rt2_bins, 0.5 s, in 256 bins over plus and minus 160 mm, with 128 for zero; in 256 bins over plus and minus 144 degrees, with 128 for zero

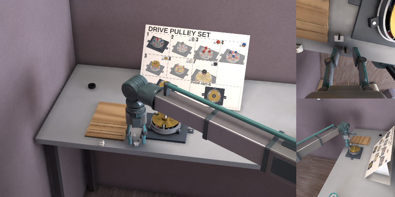R 782 -362 26, 0 0 -100, -96 -28 0, 36. Base. Camera 457 972 1185, 17 -80 -58, -98 -20 0

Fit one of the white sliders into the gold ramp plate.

0 128 128 128 128 128 128 255 128 128 128
